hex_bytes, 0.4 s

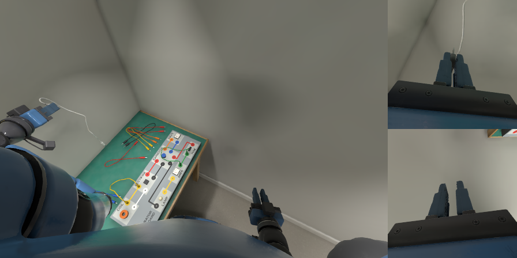R 253 645 144, 14 49 86, -99 0 16, 18. L -513 419 383, -8 41 91, -92 33 -23, 10. Base. Camera 900, 0 82 57, 100 0 0

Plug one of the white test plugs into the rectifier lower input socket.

800800800800800800CDE800800800800800800FFF800800800
